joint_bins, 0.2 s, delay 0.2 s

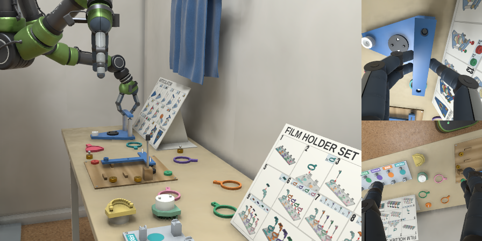R joints 38 -4 135 -35 -105 -138, 301 -470 392, 0 1 -100, 14 99 1, 126, tips 0 -75 146, 12 74 147, -12 74 147. L joints 17 10 71 14 -46 156, 550 347 112, -7 0 -100, 100 0 -7, 20, tips 0 19 144, 12 -19 146, -12 -19 146. Torso joints 831. Base. Camera 149 -1443 481, 34 91 -22, 94 -35 3

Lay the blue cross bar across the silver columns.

128 128 128 128 128 128 255 128 128 128 128 128 128 128 128 128 128 128 124 129 131 127 11 128 128 128 128 128 128 128 128 128 128 128 128 128
